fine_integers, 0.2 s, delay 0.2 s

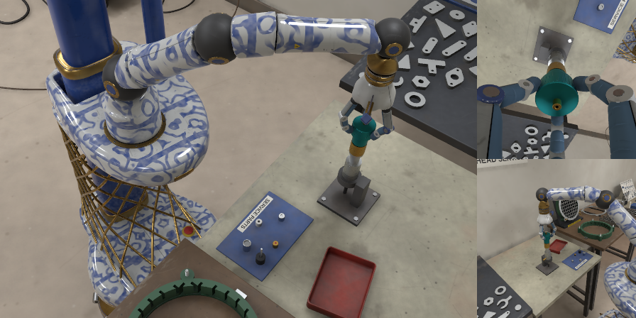R 500 353 273, -1 0 -100, -100 -5 1, 45, tips 0 -30 146, 27 16 146, -26 16 146. Base. Camera 999 -398 1213, -49 39 -78, 60 80 2
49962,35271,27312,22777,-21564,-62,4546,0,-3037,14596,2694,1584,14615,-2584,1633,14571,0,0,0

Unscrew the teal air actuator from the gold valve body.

49942,35270,27505,22490,-21854,-198,5048,0,-3358,14539,2937,1750,14602,-2847,1793,14571,-14,-13,0
